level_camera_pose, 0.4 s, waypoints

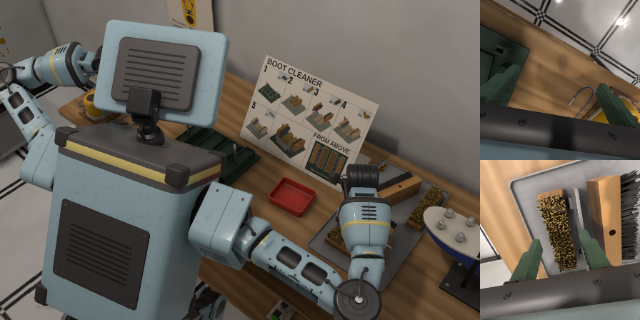R 269 1097 783, 1 100 1, 66 -1 75, 53. L -410 1009 1169, 0 100 -1, -91 0 43, 110. Base. Camera 1955, -2 72 69, 100 3 0
R567774446501600501566499575053 L398752542500600499409500543110 B500500500

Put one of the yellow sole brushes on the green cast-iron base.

R571778441501600501566499575054
